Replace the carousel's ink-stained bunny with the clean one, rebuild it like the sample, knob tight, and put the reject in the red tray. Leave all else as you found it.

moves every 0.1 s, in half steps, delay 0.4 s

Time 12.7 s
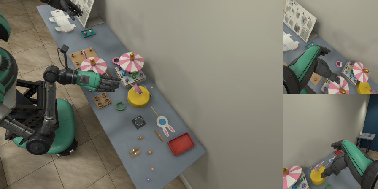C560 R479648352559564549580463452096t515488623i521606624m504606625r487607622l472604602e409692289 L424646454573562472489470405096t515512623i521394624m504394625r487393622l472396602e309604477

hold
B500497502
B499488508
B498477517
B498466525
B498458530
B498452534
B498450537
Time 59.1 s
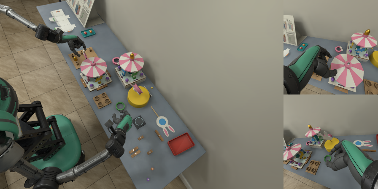C560 R492691326457560567584500554012t515527624i515566625m506544574r490540566l479539560e424700248 L430684421553581474460497409030t515485625i516422626m506456575r490460566l479461560e317639445

L504510497498502492500
hold
hold
L500500500500500500500
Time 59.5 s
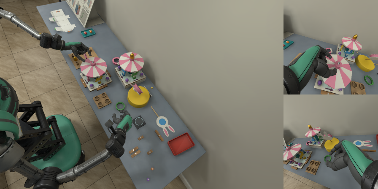C560 R492691326457560567584500554012t515527624i515566625m506544574r490540566l479539560e425700248 L437689417567565464453499412028t515483625i516424625m506456574r490460566l479461560e316645445

hold
Le496514500
Le494526499
Le491528500
Le492532498
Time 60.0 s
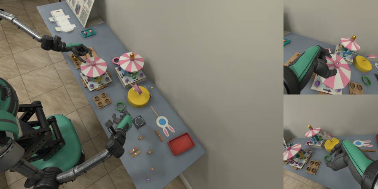C560 R492691326457560567584500554012t515527624i515566625m506544574r490540566l479539560e425700248 L438690416569562462452500412029t515484625i515423625m506456574r490460566l479461560e316646445

Le493534496
Le493532496
L499500497498500499500e496532495
Le497534494
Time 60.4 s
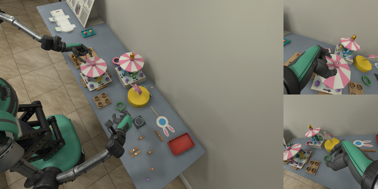C560 R492691326457560567584500554012t515527624i515566625m506544574r490540566l479539560e424700248 L438690416569562462452500412029t515484625i515423625m506456574r490460566l479461560e315650445

Le495534493
Le495534493
Le498536492
Le497540489
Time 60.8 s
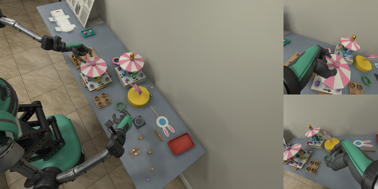C560 R492691326457560567584500554012t515527624i515566625m506544574r490540566l479539560e424700248 L438690416569562462452500412029t515484625i515423625m506456574r490460566l479461560e314657444

Le499544486
Le500546484
L500500500e501550482
Le501554478
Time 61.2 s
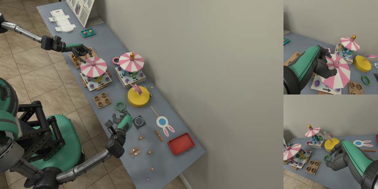C560 R492691326457560567584500554012t515527624i515566625m506544574r490540566l479539560e424700248 L438690416569562462452500412029t515484625i515423625m506456574r490460566l479461560e313665442

Le502560471
Le505562466
L500500500e506548473
Le502522488
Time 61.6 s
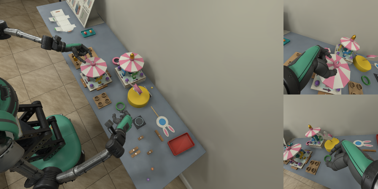C560 R492691326457560567584500554012t515527624i515566625m506544574r490540566l479539560e424700248 L438690416569562462452500413029t515484625i515423625m506456574r490460566l479461560e313675439

hold
hold
hold
L510506494
